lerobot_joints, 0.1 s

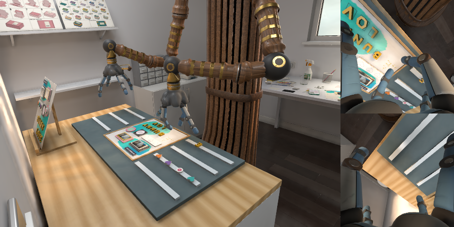R joints 80 13 -65 111 12 -115 -11, 522 -430 156, 0 0 -100, 100 0 0, 195, tips 0 -110 179, 146 0 158, 0 109 178, -146 0 158. L joints 68 33 -113 112 30 -96 53, 473 121 78, 1 0 -100, -100 -1 -1, 38, tips 0 28 179, 143 0 160, 0 -29 179, -143 0 160. Torso joints 614. Base. Camera 1046 874 505, -55 -75 -36, -79 60 -6
{"right_j1.pos": 80.5, "right_j2.pos": 12.5, "right_j3.pos": -64.8, "right_j4.pos": 110.6, "right_j5.pos": 12.4, "right_j6.pos": -115.1, "right_j7.pos": -11.0, "right_grip.pos": 100, "right_thumb_x.pos": 0.0, "right_thumb_y.pos": -109.8, "right_thumb_z.pos": 179.3, "right_index_x.pos": 145.9, "right_index_y.pos": -0.2, "right_index_z.pos": 157.8, "right_middle_x.pos": -0.3, "right_middle_y.pos": 109.5, "right_middle_z.pos": 178.4, "right_ring_x.pos": -145.6, "right_ring_y.pos": 0.0, "right_ring_z.pos": 157.6, "left_j1.pos": 68.2, "left_j2.pos": 33.1, "left_j3.pos": -113.3, "left_j4.pos": 112.4, "left_j5.pos": 29.8, "left_j6.pos": -96.1, "left_j7.pos": 53.4, "left_grip.pos": 19, "left_thumb_x.pos": 0.0, "left_thumb_y.pos": 28.5, "left_thumb_z.pos": 178.7, "left_index_x.pos": 143.4, "left_index_y.pos": 0.0, "left_index_z.pos": 159.9, "left_middle_x.pos": 0.1, "left_middle_y.pos": -28.7, "left_middle_z.pos": 178.8, "left_ring_x.pos": -143.4, "left_ring_y.pos": 0.1, "left_ring_z.pos": 159.9, "t1.pos": 614.2, "forward.pos": 0.0, "left.pos": 0.0, "turn_left.pos": 0.0}

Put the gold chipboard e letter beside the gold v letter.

{"right_j1.pos": 80.4, "right_j2.pos": 12.6, "right_j3.pos": -64.8, "right_j4.pos": 110.5, "right_j5.pos": 12.4, "right_j6.pos": -115.1, "right_j7.pos": -10.9, "right_grip.pos": 100, "right_thumb_x.pos": 0.0, "right_thumb_y.pos": -109.7, "right_thumb_z.pos": 179.3, "right_index_x.pos": 145.1, "right_index_y.pos": -0.2, "right_index_z.pos": 158.2, "right_middle_x.pos": -0.3, "right_middle_y.pos": 109.5, "right_middle_z.pos": 178.4, "right_ring_x.pos": -145.7, "right_ring_y.pos": 0.0, "right_ring_z.pos": 157.5, "left_j1.pos": 74.7, "left_j2.pos": 37.0, "left_j3.pos": -116.4, "left_j4.pos": 113.9, "left_j5.pos": 32.5, "left_j6.pos": -94.3, "left_j7.pos": 50.5, "left_grip.pos": 19, "left_thumb_x.pos": 0.0, "left_thumb_y.pos": 28.9, "left_thumb_z.pos": 179.0, "left_index_x.pos": 146.5, "left_index_y.pos": 0.0, "left_index_z.pos": 156.9, "left_middle_x.pos": 0.1, "left_middle_y.pos": -28.8, "left_middle_z.pos": 178.7, "left_ring_x.pos": -147.0, "left_ring_y.pos": 0.1, "left_ring_z.pos": 156.4, "t1.pos": 614.2, "forward.pos": 0.0, "left.pos": 0.1, "turn_left.pos": 0.0}
